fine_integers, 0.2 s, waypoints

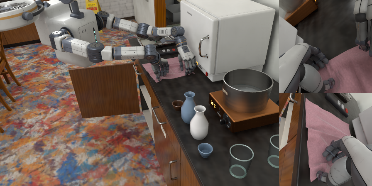R 536 43 815, 14 6 -99, -30 95 2, 34, tips 15 23 124, 20 74 124, 4 70 125, -12 70 122, -28 72 109. L 634 155 814, 0 -4 -100, -82 58 -3, 35, tips 15 -22 123, 20 -74 124, 4 -70 125, -12 -70 121, -28 -72 109. Camera 1138 -977 1494, -50 67 -55, 84 54 -10
53613,4262,81541,-4572,29623,609,3427,1489,2303,12409,2030,7436,12429,410,7025,12534,-1248,7045,12156,-2782,7208,10914,63383,15502,81446,14402,-27766,562,3520,1546,-2178,12326,2030,-7388,12423,400,-7008,12487,-1234,-7022,12132,-2761,-7214,10913

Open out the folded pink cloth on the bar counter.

53667,3924,81542,-4568,29620,608,3438,1502,2178,12387,2085,7215,12534,411,7095,12550,-1324,7079,12213,-2772,7308,10921,63637,15245,81395,14407,-27750,531,4391,1535,-1970,12305,2004,-7741,12367,422,-7137,12496,-1256,-6906,12162,-2762,-7109,10914
